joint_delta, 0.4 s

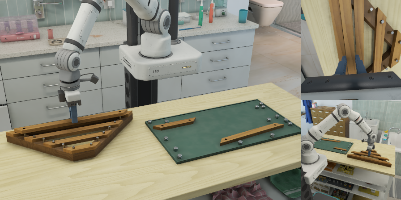R joints 52 47 90 0 42 -142, 427 -469 81, 0 0 -100, 100 0 0, 23. Torso joints 590. Base. Camera 1626 -635 746, -83 32 -45, 36 93 1

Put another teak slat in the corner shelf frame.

R499508500500493506477
